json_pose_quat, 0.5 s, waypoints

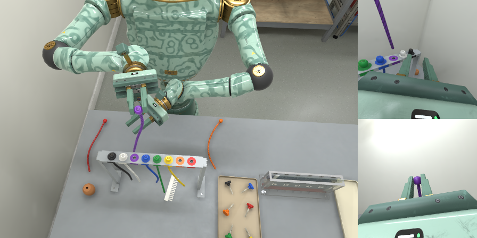R 589 -24 644, 94 24 26, 25 -97 0, 18. L 496 -100 371, 70 -70 -14, -70 -71 -1, 30. Base. Camera 887 95 1109, -51 -4 -86, -7 100 0
{"right": {"position": [0.589, -0.024, 0.644], "rotation": [0.098, -0.604, -0.077, -0.787], "gripper": 0.018}, "left": {"position": [0.496, -0.100, 0.371], "rotation": [0.248, 0.697, -0.290, 0.607], "gripper": 0.030}, "base": [0.000, 0.000, 0.000]}

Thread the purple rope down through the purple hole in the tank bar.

{"right": {"position": [0.589, -0.024, 0.638], "rotation": [0.099, -0.605, -0.081, -0.786], "gripper": 0.000}, "left": {"position": [0.497, -0.100, 0.370]}, "base": [0.000, 0.000, -0.001]}
